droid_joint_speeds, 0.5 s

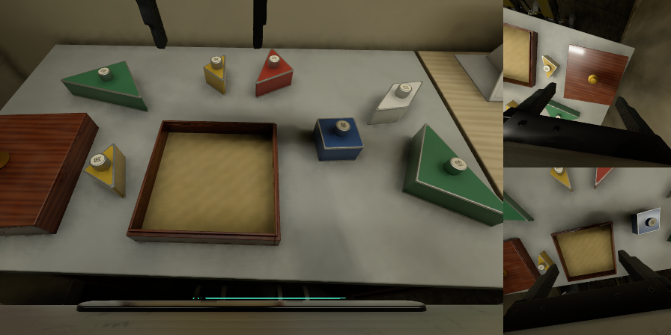R joints 111 4 -86 81 110 -98 79, 400 53 1099, 0 0 -100, 0 -100 0, 110. L joints 19 117 0 109 121 -99 17, 301 420 1134, 0 0 -100, 0 100 0, 110. Torso joints 399. Base. Head 0 58. Camera 109 0 1257, 53 0 -85, 0 -100 0

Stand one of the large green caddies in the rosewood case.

[0.00, 0.00, 0.00, 0.00, 0.00, 0.00, 0.00, 0.00, 0.19, -0.13, -0.21, -0.05, -0.05, 0.01, -0.04, 0.00, 0.000, 0.000, 0.000, 0.000, 0.00, 0.00]
